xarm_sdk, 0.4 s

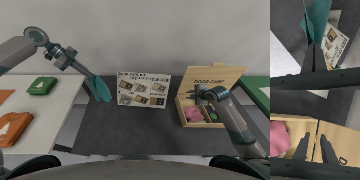R 552 -408 166, 56 0 -83, 83 0 56, 30. L 549 264 373, 0 -56 -83, 100 -1 0, 3. Base. Head 0 52. Camera 130 0 771, 61 0 -79, 0 -100 0
right.set_servo_cartesian([551.9, -407.9, 166.4, 145.9, 0.1, 90.0])
right.set_gripper_position(202)
left.set_servo_cartesian([548.7, 263.7, 373.5, 179.9, 33.8, 89.4])
left.set_gripper_position(17)
base.move(0.0, 0.0, 0.0)
head.move(0.0, 51.9)

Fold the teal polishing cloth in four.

right.set_servo_cartesian([551.8, -407.8, 166.5, 145.8, 0.0, 90.0])
left.set_servo_cartesian([510.6, 203.0, 387.1, 179.9, 37.7, 89.5])
left.set_gripper_position(25)
base.move(0.1, 0.0, 0.0)
